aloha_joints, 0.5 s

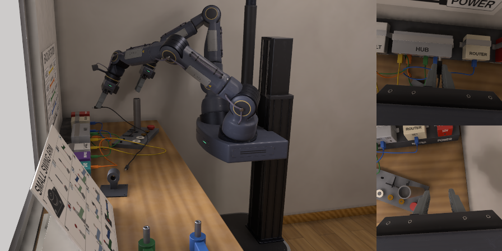R joints 30 -3 14 118 -18 35 -7, 416 -341 199, 44 -1 -90, -2 -100 0, 40. L joints -30 63 20 57 -58 63 60, 614 -131 170, 46 0 -89, -1 -100 0, 10. Torso joints 429. Base. Camera 646 1603 548, -24 -93 -27, -97 24 1
[-0.516, 1.102, 0.346, 0.986, -1.006, 1.098, 1.051, 0.09, 0.529, -0.046, 0.248, 2.062, -0.310, 0.604, -0.127, 0.36, 0.429, 0.000, 0.000, 0.000]

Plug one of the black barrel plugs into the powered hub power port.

[-0.532, 1.269, 0.274, 0.959, -1.048, 0.958, 1.146, 0.00, 0.529, -0.046, 0.248, 2.062, -0.308, 0.604, -0.129, 0.36, 0.429, 0.000, 0.000, 0.000]
